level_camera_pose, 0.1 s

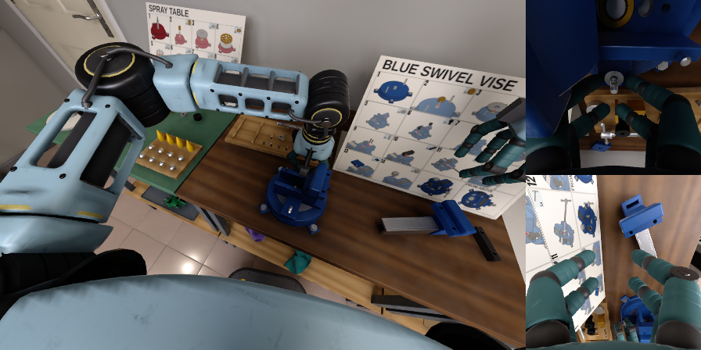R 408 267 203, 0 100 0, -40 0 -92, 39, tips 19 -27 131, 19 27 131, -19 26 131, -19 -26 131. L 123 381 298, 10 97 21, -92 1 39, 24, tips 18 21 131, 19 -20 131, -19 -11 128, -19 10 128. Base. Camera 448, 0 83 56, 100 0 0
R602567301500600500460500408039t500500500i500500500m500500500r500500500 L531595325510597521408501539024t500500500i500500500m500500500r500500500 B500500500

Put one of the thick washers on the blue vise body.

L531595325510597521408501539033t500503501i500494500m500490503r500512503
